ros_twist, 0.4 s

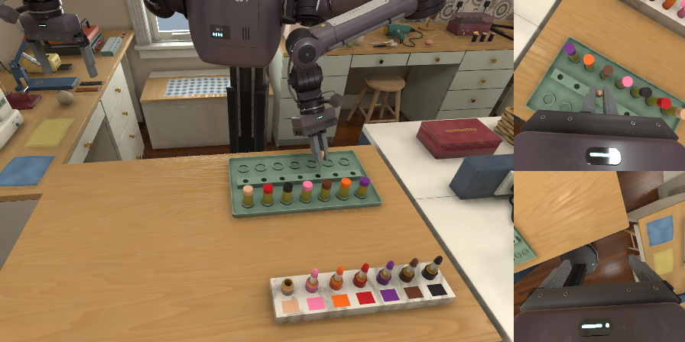R 444 -322 1184, 0 0 -100, 0 -100 0, 110. L 405 302 983, 36 32 -88, 67 -74 0, 12. Base. Camera 1072 242 1500, -74 -13 -66, -18 98 1

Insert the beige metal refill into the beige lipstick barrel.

right_twist: {linear: {x: 0.001, y: 0.000, z: 0.000}, angular: {x: 0.00, y: 0.00, z: 0.00}}
right_gripper: {position: 0.110}
left_twist: {linear: {x: 0.213, y: -0.030, z: 0.063}, angular: {x: 0.00, y: 0.00, z: -0.30}}
left_gripper: {position: 0.000}
cmd_vel: {linear: {x: 0.000, y: 0.000}, angular: {z: 0.000}}
